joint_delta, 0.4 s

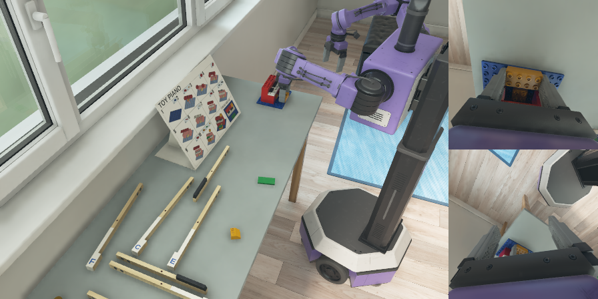R joints 111 65 76 134 -48 -105 40, 364 -196 902, 1 0 -100, -88 48 0, 94. L joints 96 2 62 73 -53 -77 102, 509 -38 754, 1 0 -100, -24 97 0, 62. Torso joints 660. Base. Camera -211 1339 1763, 47 -59 -66, -79 -61 -1

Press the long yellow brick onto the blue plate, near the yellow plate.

R502500501500503498501500 L505500498502513497498510 T499
